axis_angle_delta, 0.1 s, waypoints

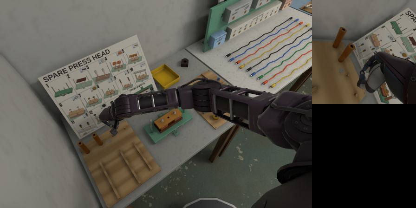R 604 -212 61, 1 0 -100, 100 -4 1, 5, tips 15 25 91, 15 48 92, 5 38 55, -8 34 49, -18 35 44. Base. Camera 248 50 741, 27 -51 -81, -92 -39 -6

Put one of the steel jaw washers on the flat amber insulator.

position: -0.7 -0.3 2.4; rotation: 0.38 -0.03 -0.92 0.8; gripper: 0.0; thumb: 0.0 0.3 -0.2; index: 0.1 -0.5 -0.2; middle: 0.0 0.0 0.0; ring: 0.0 0.0 0.0; little: 0.1 -0.1 0.1
base: 0.1 0.0 0.1
